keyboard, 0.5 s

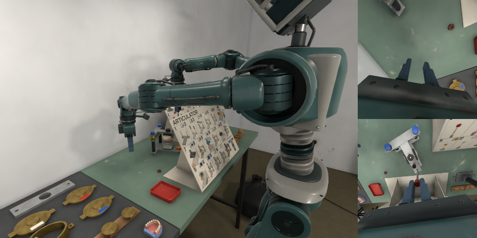R -7 268 958, 1 100 1, 46 -1 89, 14. L -224 410 820, 0 100 -1, 31 -1 -95, 32. Base. Camera 510, 0 32 95, 100 1 0

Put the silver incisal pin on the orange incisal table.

R> f16 k1 x14
